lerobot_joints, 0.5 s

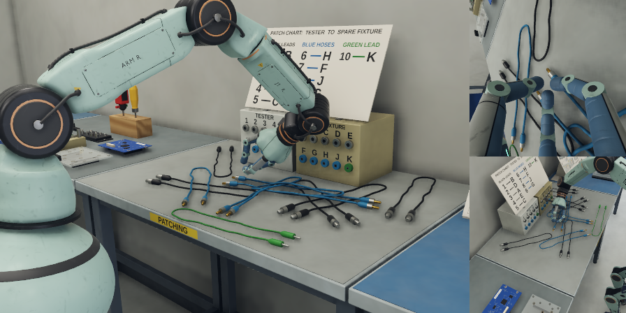R joints 14 52 76 51 77 41, 542 44 47, -9 79 -61, 8 -61 -79, 10, tips 0 -15 144, 11 6 143, -11 6 143. Torso joints 272. Base. Camera -370 -846 415, 67 69 -26, 71 -70 -4
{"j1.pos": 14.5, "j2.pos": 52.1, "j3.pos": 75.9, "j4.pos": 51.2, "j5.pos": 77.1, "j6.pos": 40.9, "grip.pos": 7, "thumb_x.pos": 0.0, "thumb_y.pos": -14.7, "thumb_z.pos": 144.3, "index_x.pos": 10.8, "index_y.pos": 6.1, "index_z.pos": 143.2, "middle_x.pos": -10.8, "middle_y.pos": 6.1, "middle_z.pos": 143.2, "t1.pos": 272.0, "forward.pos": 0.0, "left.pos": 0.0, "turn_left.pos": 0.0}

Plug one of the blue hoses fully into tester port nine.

{"j1.pos": 13.1, "j2.pos": 54.7, "j3.pos": 76.9, "j4.pos": 52.9, "j5.pos": 73.8, "j6.pos": 38.8, "grip.pos": 16, "thumb_x.pos": 0.0, "thumb_y.pos": -19.2, "thumb_z.pos": 146.6, "index_x.pos": 16.7, "index_y.pos": 9.7, "index_z.pos": 146.6, "middle_x.pos": -16.7, "middle_y.pos": 9.7, "middle_z.pos": 146.5, "t1.pos": 272.0, "forward.pos": -0.2, "left.pos": -0.1, "turn_left.pos": 0.0}
